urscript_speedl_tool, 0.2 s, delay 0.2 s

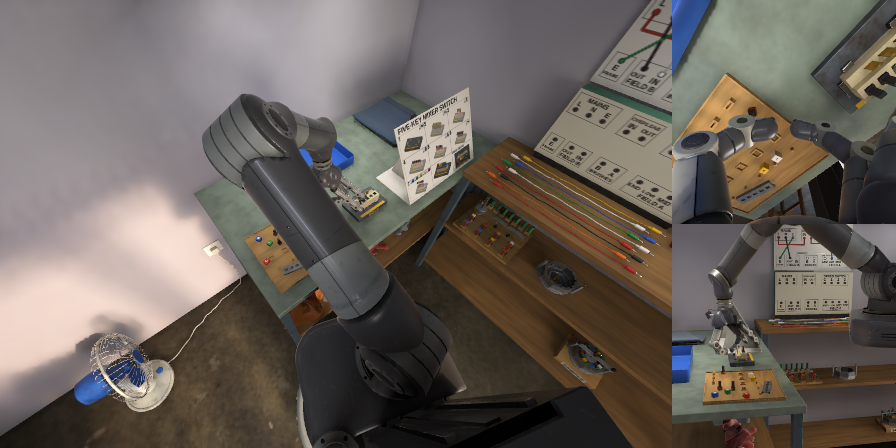R -27 752 616, 7 100 -2, 98 -8 -20, 13, tips 0 -19 157, 30 124 158, 0 17 160, -30 124 157. Camera 830, 0 82 57, 100 0 0

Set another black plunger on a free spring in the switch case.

speedl(in_tool([-0.010, -0.048, 0.064, -0.01, 0.05, -0.10]), a=5)
rq_move(234)
set_thumb([0.000, 0.000, 0.000])
set_index([0.000, 0.000, 0.000])
set_middle([0.000, 0.000, 0.000])
set_ring([0.000, 0.000, 0.000])
